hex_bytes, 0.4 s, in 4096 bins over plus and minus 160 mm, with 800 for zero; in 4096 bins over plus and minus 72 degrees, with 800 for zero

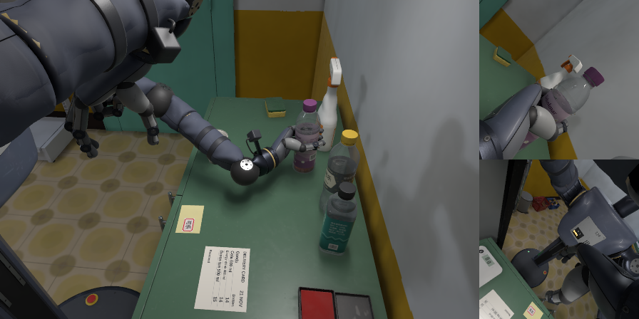R -175 279 375, 0 100 4, -98 1 -21, 70, tips 15 5 125, 24 89 126, 6 89 125, -10 40 66, -21 39 59. L 203 512 689, 100 -5 -6, -5 7 -100, 24, tips 16 -28 122, 21 -70 124, 4 -63 123, -12 -66 121, -27 -76 109. Camera 1506, -1 65 76, 100 2 0

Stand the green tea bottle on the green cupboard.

8008008008008008004678008008008008008008008008008008008008008008006FF7D08408267F97F9E87800800800800800800800800800800800800800800800
